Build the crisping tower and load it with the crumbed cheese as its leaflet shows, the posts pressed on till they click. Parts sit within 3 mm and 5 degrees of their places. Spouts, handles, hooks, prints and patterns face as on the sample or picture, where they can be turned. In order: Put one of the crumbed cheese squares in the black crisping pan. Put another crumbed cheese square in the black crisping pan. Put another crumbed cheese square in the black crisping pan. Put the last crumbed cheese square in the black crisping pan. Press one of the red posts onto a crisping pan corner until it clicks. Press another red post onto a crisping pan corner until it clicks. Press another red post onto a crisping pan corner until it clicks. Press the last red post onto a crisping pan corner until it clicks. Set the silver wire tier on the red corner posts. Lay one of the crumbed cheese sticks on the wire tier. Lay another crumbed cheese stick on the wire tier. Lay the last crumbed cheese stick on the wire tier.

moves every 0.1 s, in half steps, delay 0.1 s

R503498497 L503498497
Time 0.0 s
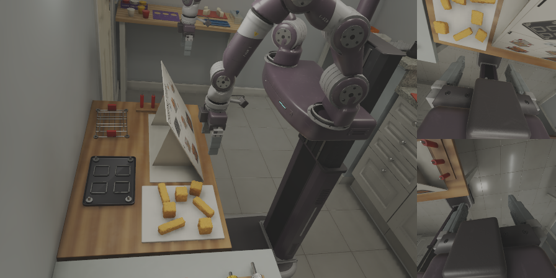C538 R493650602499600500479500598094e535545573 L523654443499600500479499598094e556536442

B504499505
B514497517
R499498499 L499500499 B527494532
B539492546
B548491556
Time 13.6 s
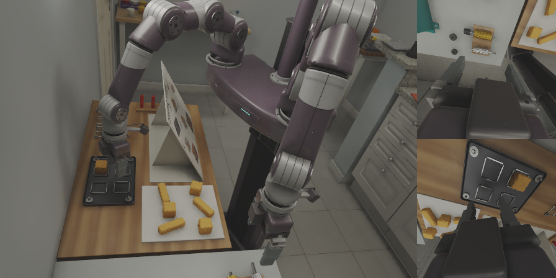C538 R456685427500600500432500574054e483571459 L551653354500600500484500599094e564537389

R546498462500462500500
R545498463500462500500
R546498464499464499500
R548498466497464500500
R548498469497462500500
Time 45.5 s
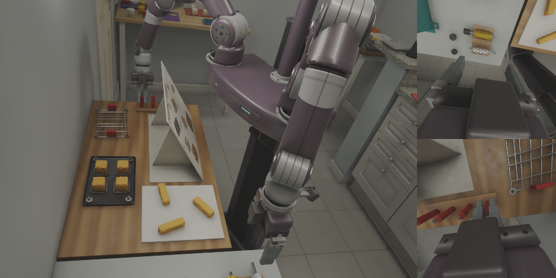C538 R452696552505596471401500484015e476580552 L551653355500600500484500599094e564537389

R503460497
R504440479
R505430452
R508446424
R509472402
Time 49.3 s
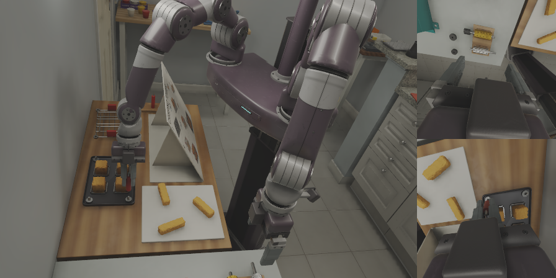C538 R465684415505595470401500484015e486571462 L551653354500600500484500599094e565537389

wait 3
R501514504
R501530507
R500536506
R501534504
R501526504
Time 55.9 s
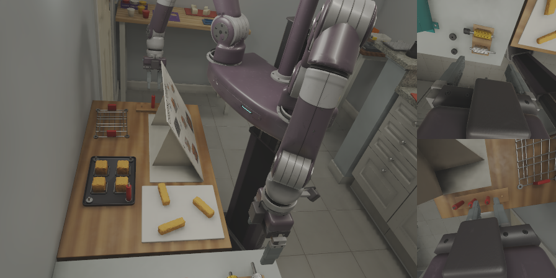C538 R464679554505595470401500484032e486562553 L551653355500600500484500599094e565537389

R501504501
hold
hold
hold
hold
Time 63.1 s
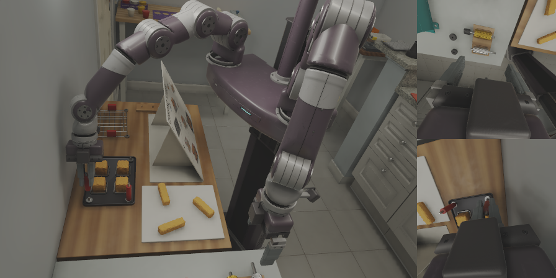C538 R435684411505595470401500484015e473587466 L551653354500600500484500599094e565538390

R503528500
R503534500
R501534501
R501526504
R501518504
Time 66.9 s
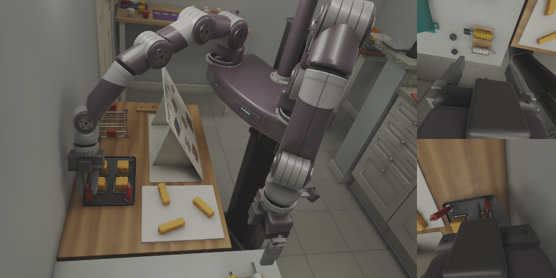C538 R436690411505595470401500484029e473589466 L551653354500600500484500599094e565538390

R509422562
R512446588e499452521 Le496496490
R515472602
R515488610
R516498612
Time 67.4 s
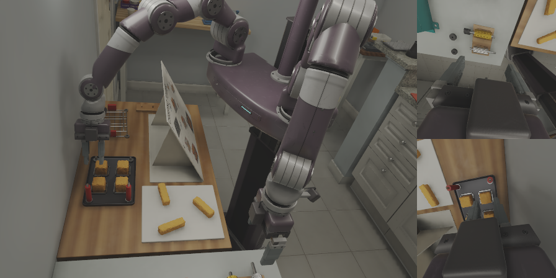C538 R437675428504595470401499484032e474572476 L551653354500600500484500599094e565537389

R516500612500500497500
R516500612
R516500612
R515500610
R515500610500502500500
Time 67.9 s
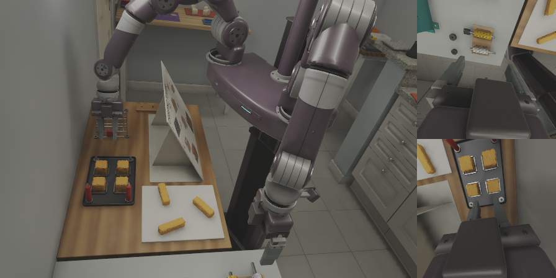C538 R441675461505595469401500484032e474563497 L551653354500600500484500599094e565537389

R515500610
R515500610
R515500610
R515500610
R515500610
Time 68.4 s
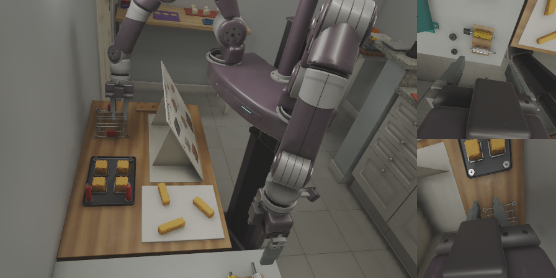C538 R443675491504595469401500485032e476561515 L551653354500600500484500599094e564537389

R516500609
R516500609
R516500609
R515500610
R516500609
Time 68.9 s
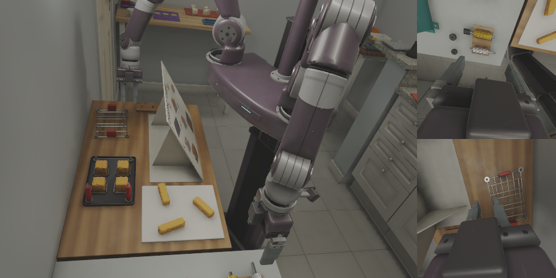C538 R446675521504595469401500485032e478561533 L551653354500600500484500599094e564537389

R519500609
R523500607500502500500
R535500604
R550500594501500499500
R573498572
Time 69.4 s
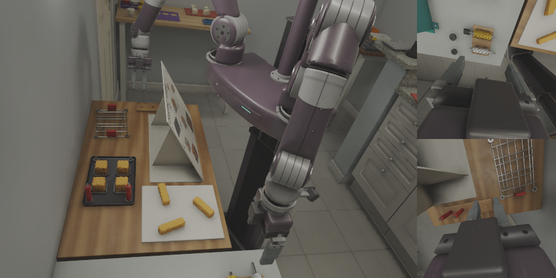C538 R452675550504595468401499486032e483563550 L551653355500600500484500599094e564537389

R591498545
R596502514
R589506492
R562512488
R534516491
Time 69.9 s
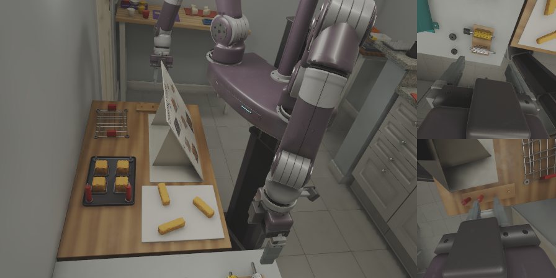C538 R474676557504595469401499486032e494560555 L551653355500600500484500599094e564537389

R514514497
R506510500
hold
hold
hold
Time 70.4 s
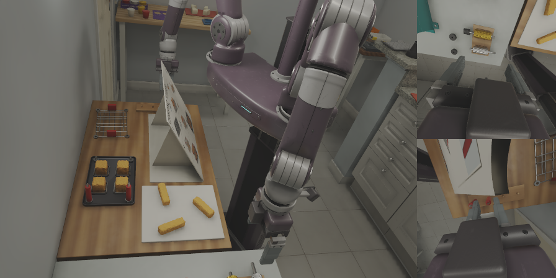C538 R477679556505595469401500486032e494561555 L551653355500600500484500599094e564537389

hold
R500500500
R500500497
hold
hold
hold
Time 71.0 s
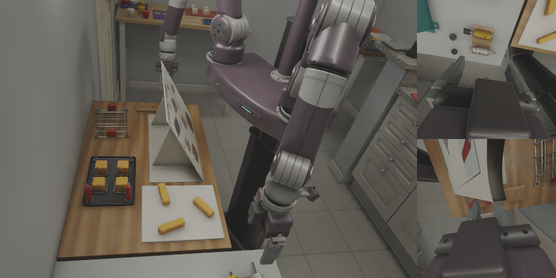C538 R477679556505595469401500486032e494561555 L551653355500600500484500599094e564537389

R501510501
R499524501
R499538501
R500548500499502501500
R500552500
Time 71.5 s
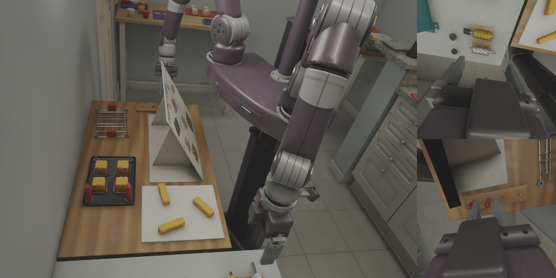C538 R477688556505595468401500486032e492568557 L551653355500600500484500599094e564537389

R501548501
R503536500
R501522499
R501510499
hold
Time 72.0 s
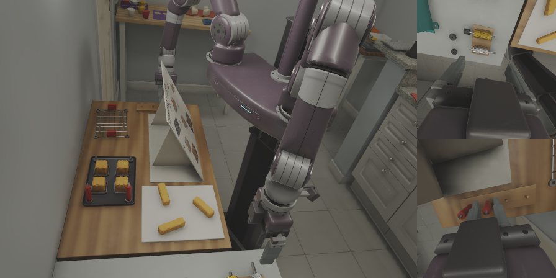C538 R477696556504595468401500486032e490576559 L551652355500600500484500599094e564537389

hold
R501498501500500500468
hold
hold
hold
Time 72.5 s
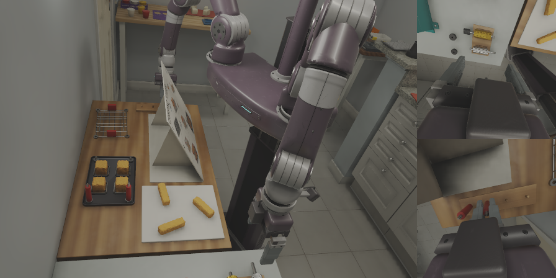C538 R477697556504595468401500486015e490576559 L551653355500600500484500599094e564537389

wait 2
R501480499
R500458500
R487434504
R472424506
R442446502
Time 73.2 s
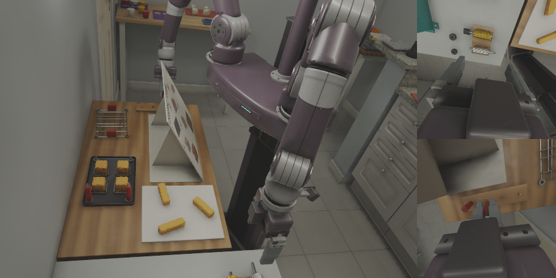C538 R474684557504595469401500486015e491566556 L551653355500600500484500599094e564537389

R417478491
R415496464
R425500434
R439500414499498501500
R451498407
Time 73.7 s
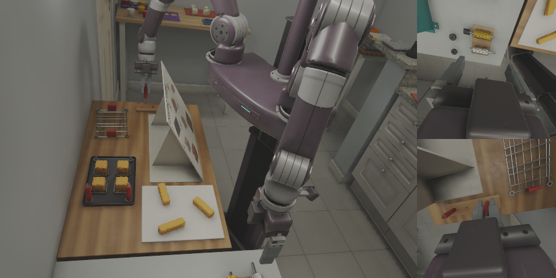C538 R453681544505595469401501485015e480566546 L551652355500600500484500599094e564537389

R458496403
R463498401
R465500401499500501500
R468498401
R470498400
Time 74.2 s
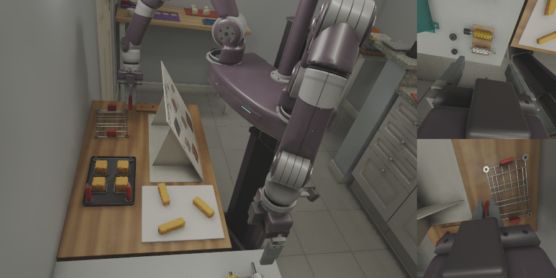C538 R444681516505595469401500485015e474566528 L551653354500600500484500599094e564537389

R471498398499500501500
R470498397
R471498398
R471498398
R471498398
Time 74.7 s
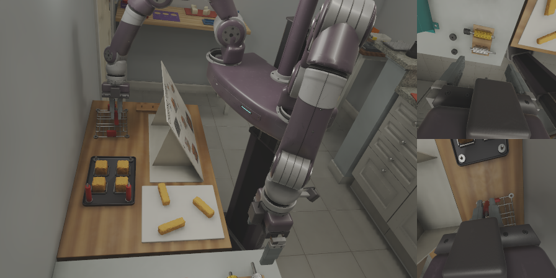C538 R436681488505595469401500485015e470568511 L551653354500600500484500599094e564537389

R471500398
R470500400
R473502405
R475506417499498501500
R484512442
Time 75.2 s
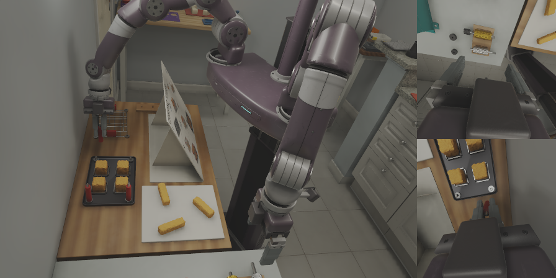C538 R429682461505595469401500484015e467574495 L551653354500600500484500599094e564537389

R491512469
R497508489
R501502499
hold
hold
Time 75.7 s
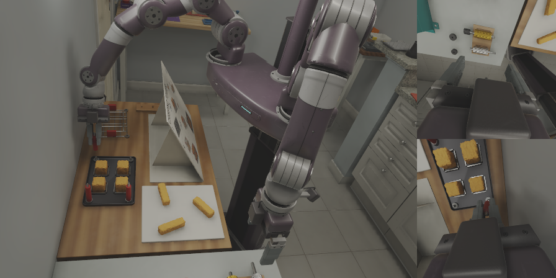C538 R428684457505595468401499484015e467576492 L551653354500600500484500599094e565537389

hold
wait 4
R501498504
hold
hold
hold
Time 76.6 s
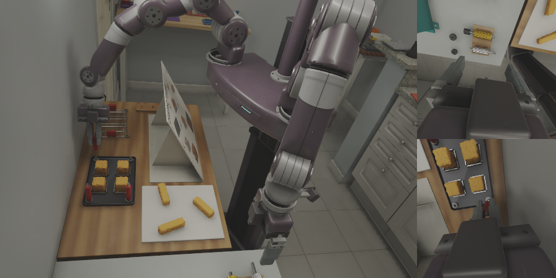C538 R428684457505595468401500484015e467577493 L551653354500600500484500599094e565537389

R500514503
R499530504
R500536503
R500534503
R501526501
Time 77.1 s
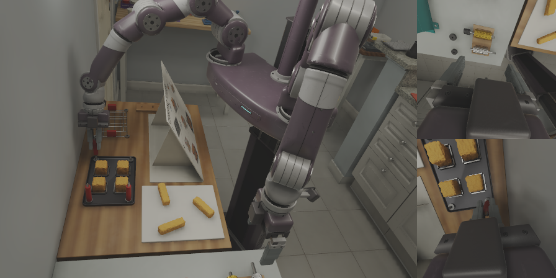C538 R428692457505595468401500484015e465583492 L551653354500600500484500599094e565537389

R503518503
R503514503
R501514501
R501516501
R501514501
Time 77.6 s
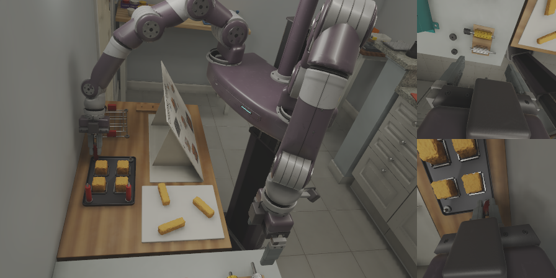C538 R428696457505595468401500484015e465587492 L551653354500600500484500599094e565537389

R501516501
R501520501
hold
hold
R501512504
